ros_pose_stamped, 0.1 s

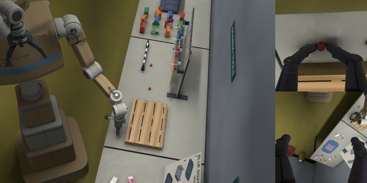R 253 49 702, 9 0 -100, 0 100 0, 126, tips 0 -74 146, 0 74 147. L 346 434 18, 0 0 -100, -87 50 0, 19, tips 0 19 146, 0 -17 147. Base. Camera 1194 106 1729, -52 26 -82, 35 93 7
right_pose: {position: {x: 0.2531, y: 0.0489, z: 0.7019}, orientation: {x: 0.000, y: 0.999, z: -0.001, w: 0.047}}
right_gripper: {position: 0.1261}
right_thumb: {thumb_x: 0.0000, thumb_y: -0.0744, thumb_z: 0.1461}
right_index: {index_x: 0.0000, index_y: 0.0737, index_z: 0.1467}
left_pose: {position: {x: 0.3461, y: 0.4341, z: 0.0178}, orientation: {x: -0.502, y: 0.865, z: -0.001, w: 0.000}}
left_gripper: {position: 0.0194}
left_thumb: {thumb_x: 0.0000, thumb_y: 0.0190, thumb_z: 0.1458}
left_index: {index_x: 0.0000, index_y: -0.0170, index_z: 0.1467}
base: {forward: 0.0000, left: 0.0000, turn_left: 0.000}

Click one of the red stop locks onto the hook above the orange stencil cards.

right_pose: {position: {x: 0.2532, y: 0.0489, z: 0.7018}, orientation: {x: 0.000, y: 0.999, z: -0.001, w: 0.046}}
left_gripper: {position: 0.0109}
left_thumb: {thumb_x: 0.0000, thumb_y: 0.0159, thumb_z: 0.1458}
left_index: {index_x: 0.0000, index_y: -0.0120, index_z: 0.1469}
